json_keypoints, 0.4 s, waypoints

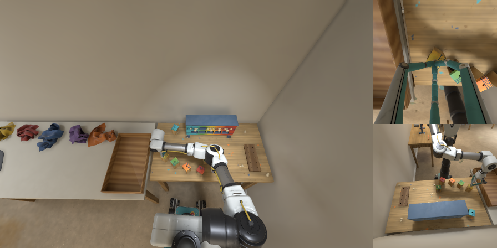R 475 218 922, 0 0 -100, -44 -90 0, 0, tips 0 -7 198, 5 2 196, -4 2 196. Base. Camera 40 -1 2040, 55 4 -84, 8 -100 0
{"arm": {"points": [475.0, 217.7, 1041.5, 479.4, 227.0, 921.5, 470.6, 209.0, 921.5], "thumb": [0.0, -6.9, 198.1], "index": [4.7, 2.3, 196.0], "middle": [-4.1, 2.0, 196.0]}, "base": [0.0, 0.0, 0.000]}

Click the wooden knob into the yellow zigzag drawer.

{"arm": {"points": [476.1, 217.5, 1044.8, 480.6, 228.0, 924.8, 469.8, 206.0, 924.9], "thumb": [0.0, -13.3, 198.5], "index": [9.6, 6.1, 198.2], "middle": [-9.5, 5.6, 198.2]}, "base": [-0.1, 0.1, 0.000]}
